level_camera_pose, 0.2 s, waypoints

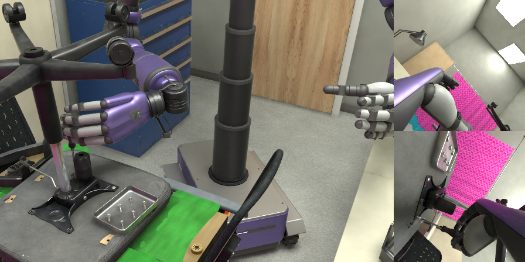R -366 696 1146, -97 19 17, -19 -10 -98, 26, tips 26 56 217, 37 107 220, 8 109 219, -22 105 212, -48 107 191. L 424 525 1064, -99 -10 -11, -13 24 96, 168, tips 26 18 216, 37 -182 218, 7 -183 219, -22 -184 213, -49 -181 180. Camera 1605, 1 52 86, 100 -2 0
R409674536403519517481490402026t500500500i500500500m500500500r500500500l500500500 L606631516401490489487524596168t500500500i500500500m500500500r500500500l500500500

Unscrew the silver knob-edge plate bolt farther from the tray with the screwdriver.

R408673536403519517481490402012t502528491i499481494m500494498r501497499l500501500
